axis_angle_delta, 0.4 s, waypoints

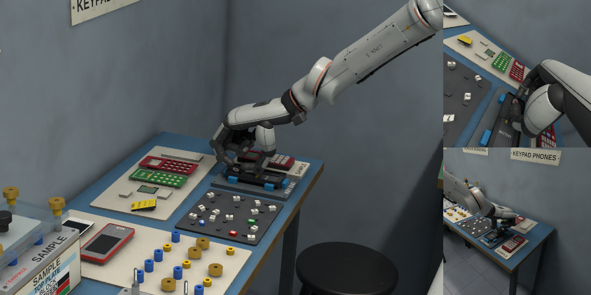R 660 -88 26, 18 2 -98, 98 10 18, 3, tips 25 49 154, 26 85 156, 9 62 105, -14 57 94, -30 55 85. Base. Camera 42 1292 705, 40 -83 -38, -89 -45 5

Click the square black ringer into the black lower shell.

position: -0.5 0.0 -0.3; rotation: 0.42 0.87 0.25 0.1; gripper: 0.3; thumb: 0.0 0.0 0.0; index: -0.1 -0.1 0.1; middle: 0.0 0.0 0.0; ring: 0.0 0.0 0.0; little: 0.0 0.0 0.0
base: 0.0 0.0 0.0
